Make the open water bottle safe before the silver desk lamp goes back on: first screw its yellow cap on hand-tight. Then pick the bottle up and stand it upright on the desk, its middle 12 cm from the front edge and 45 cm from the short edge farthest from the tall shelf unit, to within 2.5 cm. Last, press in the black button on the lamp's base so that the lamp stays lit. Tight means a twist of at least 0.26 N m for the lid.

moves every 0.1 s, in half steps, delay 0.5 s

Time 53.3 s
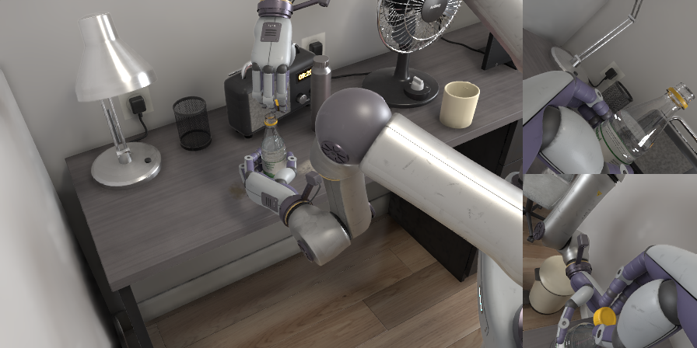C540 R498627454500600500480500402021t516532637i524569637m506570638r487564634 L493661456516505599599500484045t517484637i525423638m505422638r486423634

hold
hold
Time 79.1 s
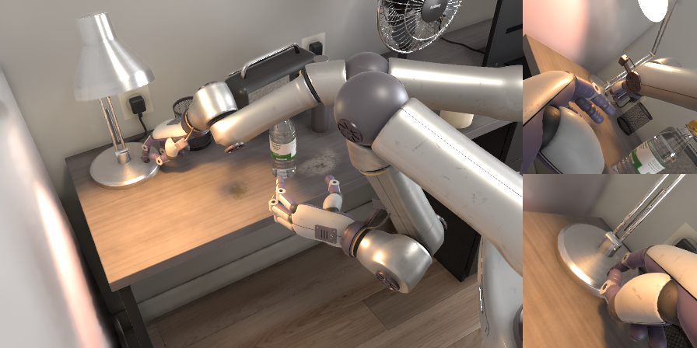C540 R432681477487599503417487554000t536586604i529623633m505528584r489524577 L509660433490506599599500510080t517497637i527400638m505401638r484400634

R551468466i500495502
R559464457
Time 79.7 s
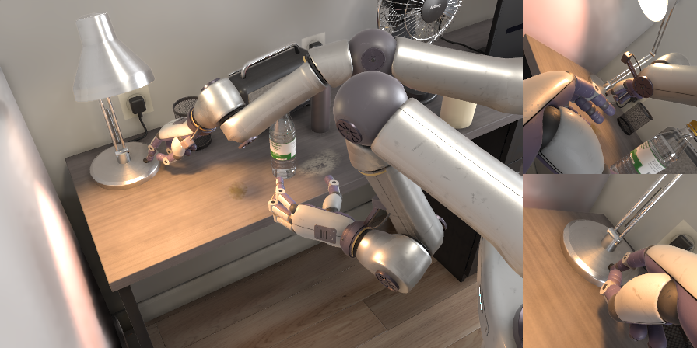C540 R438678473490599503416490554000t536586604i530625632m505528584r489524577 L509660433490506599599500510080t517497637i527400638m506401638r484400634

R511494490
hold
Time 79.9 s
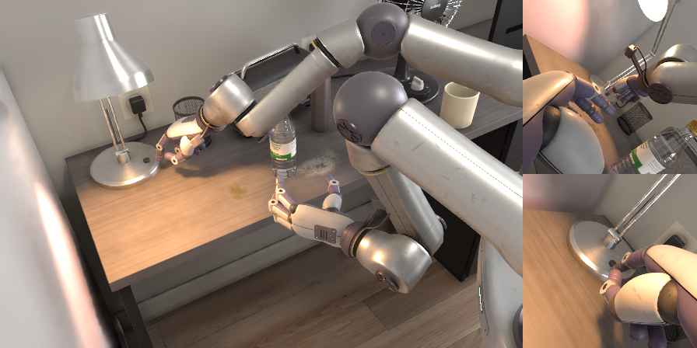C540 R445674468490600502416491554000t536586604i529623633m506528584r489524577 L509660433490506599599500510080t517497637i527400638m506401638r484400634

R500500500
hold
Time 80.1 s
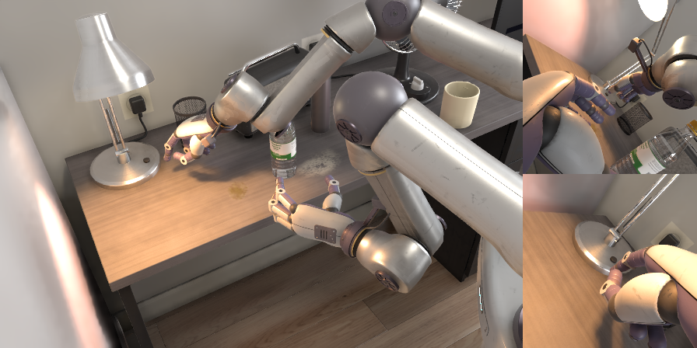C540 R450671464491600502416491554000t536586604i529624633m506528584r489524577 L509660433490506599599500510080t517497637i527400638m505401638r484400634

hold
hold
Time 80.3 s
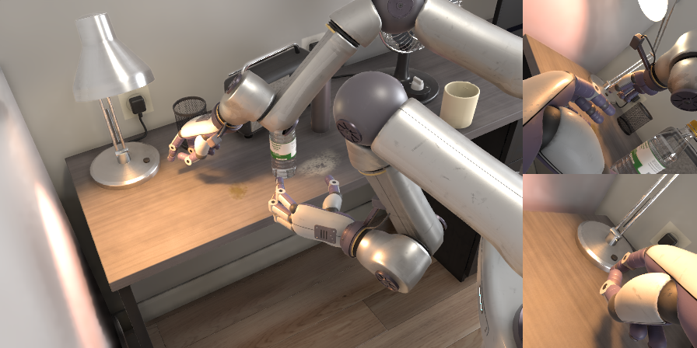C540 R453670462491600502416491554000t536586604i529624633m505528584r489524577 L509660433490506599599500510080t517497637i527400638m506401638r484400634

hold
hold
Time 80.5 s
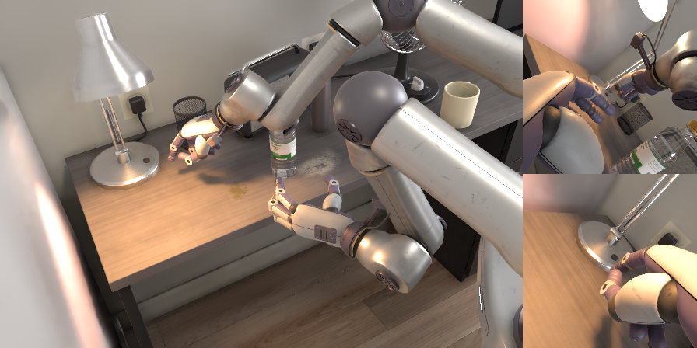C540 R453670462491600502416491554000t536586604i529624633m505528584r489524577 L509660433490506599599500510080t517497637i527400638m505401638r484400634

hold
hold
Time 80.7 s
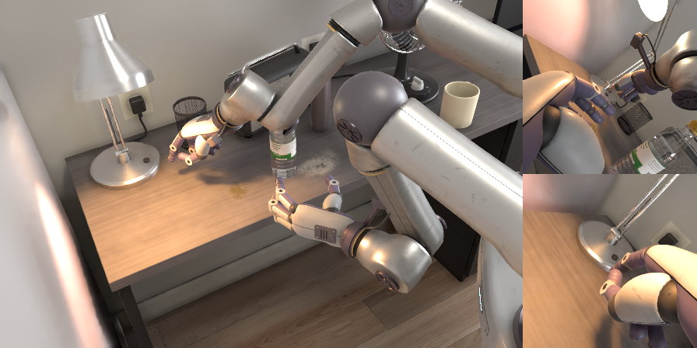C540 R453670462491600502416492554000t536586604i529624633m506528584r489524577 L509660433490506599599500510080t517497637i527400638m506401638r484400634

hold
hold
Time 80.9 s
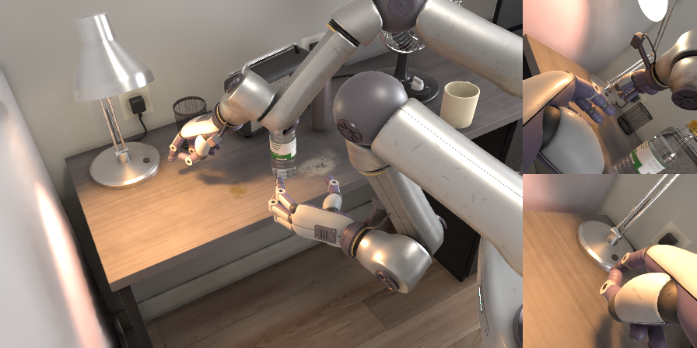C540 R453670462491600502416492554000t536586604i529624633m506528584r489524577 L509660433490506599599500510080t517497637i527400638m505401638r484400634

hold
hold
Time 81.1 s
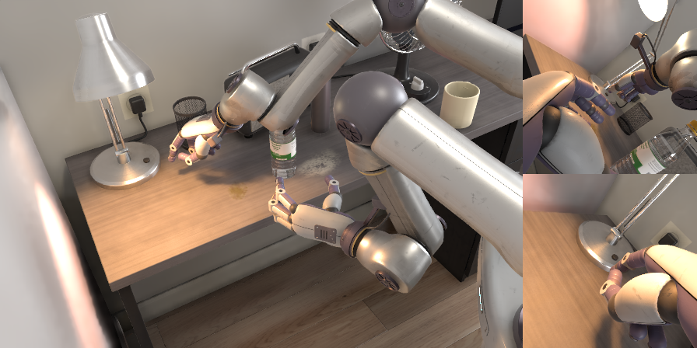C540 R453670462491600502416492554000t536586604i529624633m506528584r489524577 L509660433490506599599500510080t517497637i527400638m505401638r484400634

done
